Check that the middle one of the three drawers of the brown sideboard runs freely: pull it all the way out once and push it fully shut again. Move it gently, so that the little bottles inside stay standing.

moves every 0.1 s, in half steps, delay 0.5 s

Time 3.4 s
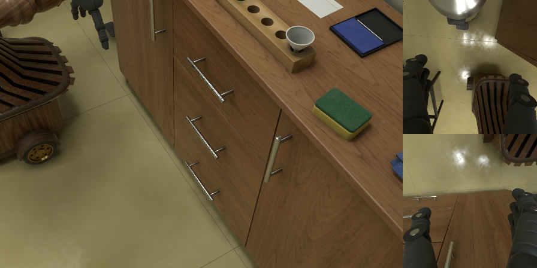C552 R438724513500600500448500586126t500425645i523574647m500574647r477574647e397659437 L411724661500600500552500415126t500576645i523426647m500426647r477426647e342695619

hold
R500504500e500506500 L500504500
R500518500e500520500 L500518500e500520500
R500536500e498536501 L500536500e500534500
R500546500e493548504 L500546500e498542499
R500550500e487552506 L500550500e498542499
R500546500e491548505 L500546500e498542499
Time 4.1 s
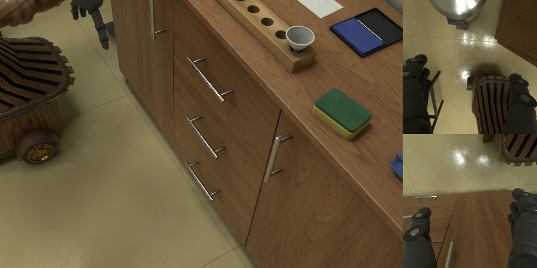C552 R438725513500600500448500586126t500425645i523574647m500574647r477574647e397660438 L411725661500600500552500415126t500576645i523426647m500426647r477426647e342695619

R500536500e505536497 L500534500e500540500
R500518500e518518491 L500518500e502534501
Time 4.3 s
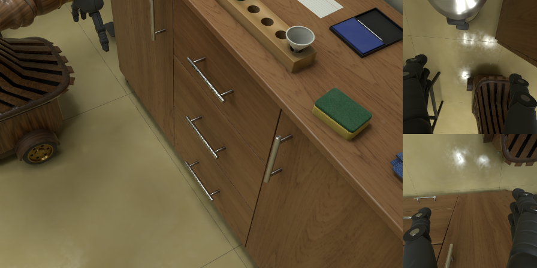C552 R438729513500600500448500586126t500425645i523574647m500574647r477574647e397664438 L411729661500600500552500415126t500576645i523426647m500426647r477426647e342699619

hold
hold
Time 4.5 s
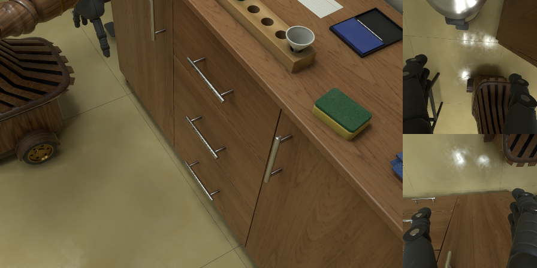C552 R438734513500600500448500586126t500425645i523574647m500574647r477574647e395670439 L411734661500600500552500415126t500576645i523426647m500426647r477426647e342703619

R498500501
hold
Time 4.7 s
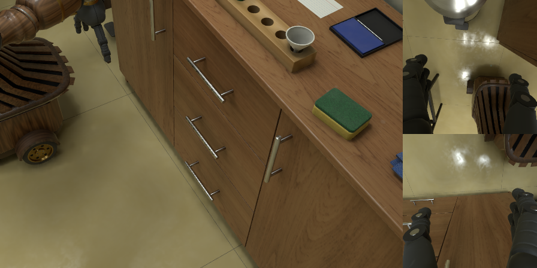C552 R438739513500600500448500586126t500425645i523574647m500574647r477574647e396674438 L411739661500600500552500415126t500576645i523426647m500426647r477426647e342708619

Rt500501500i500499500m500499500r500499500
R505504497499504498500t500509500i500491500m500491500r500491500
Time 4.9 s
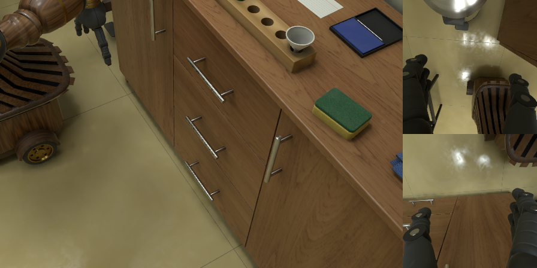C552 R438739513500600500448500586126t500425645i523574647m500574647r477574647e398674437 L411739661500600500552500415126t500576645i523426647m500426647r477426647e342710619

R514508490498512494500t500512500i500488500m500488500r500488500
R524514483497522490500t500511499i500489499m500489499r500489499
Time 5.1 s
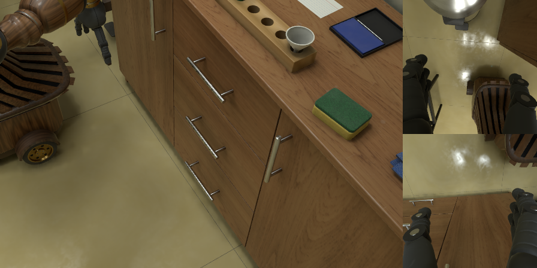C552 R438739513500600500448500586126t500425645i523574647m500574647r477574647e397674438 L411739661500600500552500415126t500576645i523426647m500426647r477426647e342710619

R534520479498530486500t500508499i500490499m500490499r500490499
R539522475500532484500t500507500i500489500m500489500r500489500
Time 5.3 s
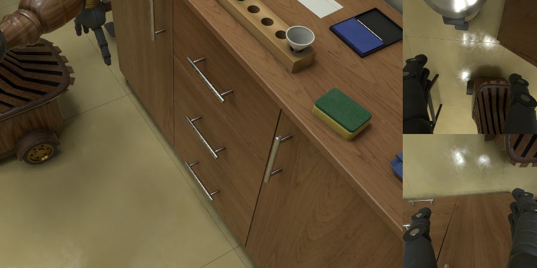C552 R438739513500600500448500586126t500425645i523573647m500573647r477573647e397675438 L411739661500600500552500415126t500576645i523426647m500426647r477426647e342710619

R540522473500532484500t500506500i500488500m500488500r500488500
R542520470500532484500t500506500i500488500m500488500r500488500
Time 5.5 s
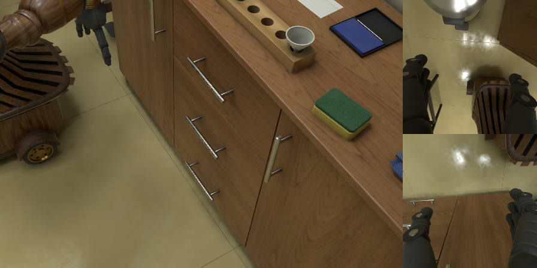C552 R439740512502600499452501588115t500432646i523565647m500565647r477565647e397674437 L411739661500600500552500415126t500576645i523426647m500426647r477426647e342710619

R541520468499532482500t500507499i500488500m500488500r500488500
R541520468501532481500t500508499i500488500m500488500r500488500
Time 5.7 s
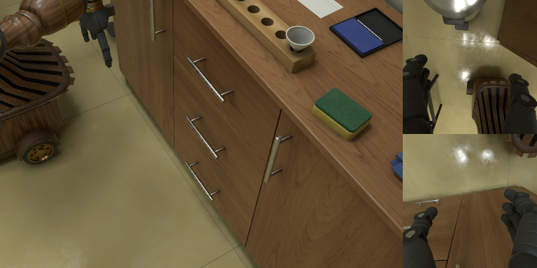C552 R443742509507600498462504592103t500438645i523559647m500559647r477559647e398673436 L411739661500600500552500415126t500576645i523426647m500426647r477426647e342710619

R541518466503532481500t500509500i500488500m500488500r500488500
R542518464503530481500t500510500i500488500m500488500r500488500
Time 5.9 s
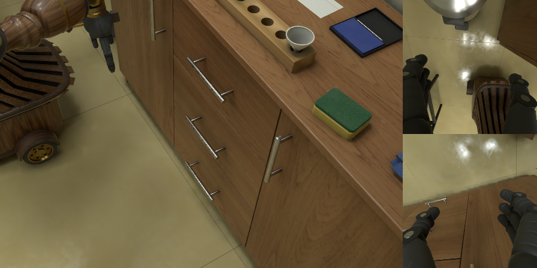C552 R448745506512599497474507596093t500441645i523552647m500552647r477552647e399670435 L411739661500600500552500415126t500576645i523426647m500426647r477426647e342710619

R544518463503530479500t500511500i500495500m500495500r500495500
R543516461504530478500t500511500i500496500m500496500r500496500
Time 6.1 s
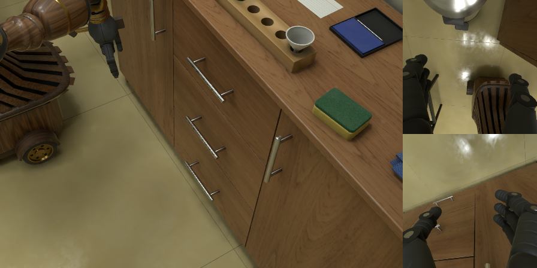C552 R452747503518598494487508599082t500445645i523544646m500544646r477544646e400669434 L411739661500600500552500415126t500576645i523426647m500426647r477426647e342710619

R543516459506528478500t500512500
R545516459508528477500t500504500i500499500m500499500r500499500
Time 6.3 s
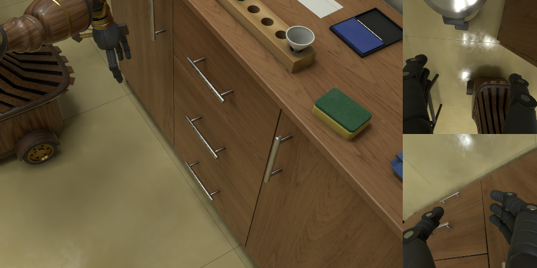C552 R457749499524597493500508600070t500449645i523537647m500537647r477537647e401667433 L411739661500600500552500415126t500576645i523426647m500426647r477426647e342710619

R545514459508528477500t500507499i500494499m500494499r500494499
R546512456510526477500t500504500i500499500m500499500r500499500
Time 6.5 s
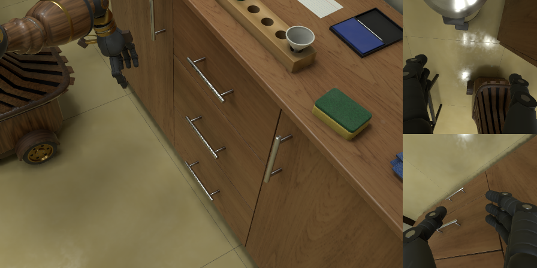C552 R462751495531595490512506599059t500455645i523531647m500531647r477531647e401666432 L411739661500600500552500415126t500576645i523426647m500426647r477426647e342710619

R545512453512524476500t500505500
R545512451514524475500t500507499i500498500m500498500r500498500
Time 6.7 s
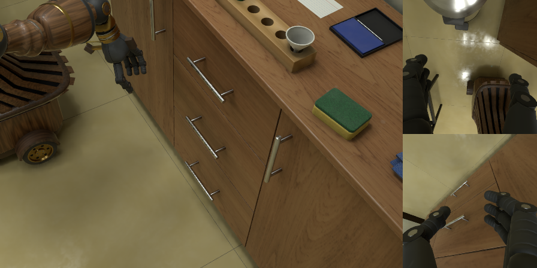C552 R467753490537592489523503597051t500461645i523530647m500530647r477530647e402664432 L411739661500600500552500415126t500576645i523426647m500426647r477426647e342710619

R547512450516524475500t500514497i500493499m500493499r500493499
R546512448517522477500t500501500i500501500m500501500r500501500
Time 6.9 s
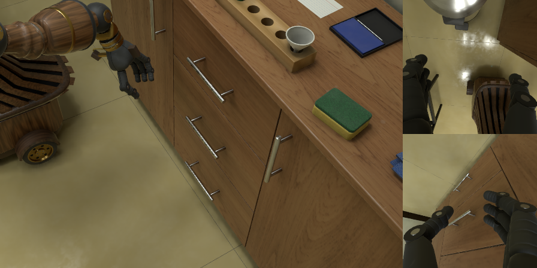C552 R472755486544589487534497594048t500464645i523529646m500529646r477529646e402663431 L411739661500600500552500415126t500576645i523426647m500426647r477426647e342710619

R545512444519520478500t500497501
R546510440523520479500
